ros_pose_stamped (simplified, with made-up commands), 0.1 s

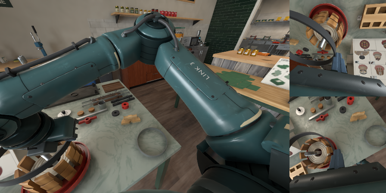R 380 64 248, 42 -16 -89, -28 -96 4, 0. L 429 252 247, 43 -10 -90, 26 97 2, 0. Base. Camera 106 -46 528, 71 -42 -57, -51 -86 0
right_pose: {position: {x: 0.3803, y: 0.0636, z: 0.2476}, orientation: {x: 0.963, y: -0.134, z: 0.228, w: 0.051}}
right_gripper: {position: 0.0000}
left_pose: {position: {x: 0.4291, y: 0.2525, z: 0.2472}, orientation: {x: 0.128, y: 0.965, z: -0.020, w: 0.228}}
left_gripper: {position: 0.0000}
base: {forward: 0.0000, left: 0.0000, turn_left: 0.000}

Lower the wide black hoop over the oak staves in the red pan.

right_pose: {position: {x: 0.3811, y: 0.0732, z: 0.2498}, orientation: {x: 0.964, y: -0.130, z: 0.230, w: 0.034}}
left_pose: {position: {x: 0.4261, y: 0.2449, z: 0.2476}, orientation: {x: 0.134, y: 0.964, z: -0.034, w: 0.227}}
base: {forward: 0.0048, left: -0.0186, turn_left: 0.005}
